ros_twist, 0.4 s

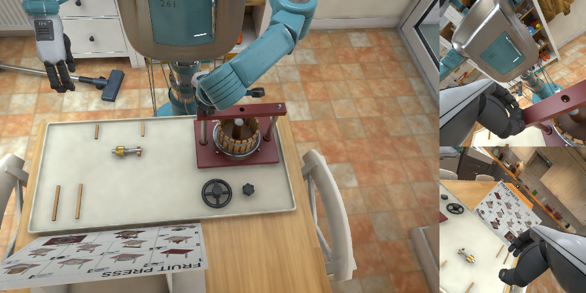R 422 -270 289, 0 0 -100, 100 0 0, 39, tips 15 20 124, 22 74 126, 4 73 125. L 459 40 209, 1 -1 -100, 95 30 0, 26, tips 15 -25 124, 22 -65 125, 5 -66 125. Base. Camera 932 -12 860, -47 10 -88, 10 99 6

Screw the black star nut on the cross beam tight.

right_twist: {linear: {x: 0.000, y: 0.000, z: 0.000}, angular: {x: 0.00, y: 0.00, z: 0.00}}
right_gripper: {position: 0.039}
right_thumb: {thumb_x: 0.000, thumb_y: 0.000, thumb_z: 0.000}
right_index: {index_x: 0.000, index_y: 0.000, index_z: 0.000}
right_middle: {middle_x: 0.000, middle_y: 0.000, middle_z: 0.000}
left_twist: {linear: {x: 0.002, y: 0.001, z: 0.001}, angular: {x: 0.02, y: 0.00, z: -1.28}}
left_gripper: {position: 0.011}
left_thumb: {thumb_x: 0.000, thumb_y: 0.000, thumb_z: 0.000}
left_index: {index_x: 0.000, index_y: 0.000, index_z: 0.000}
left_middle: {middle_x: 0.000, middle_y: 0.000, middle_z: 0.000}
cmd_vel: {linear: {x: 0.000, y: 0.000}, angular: {z: 0.000}}
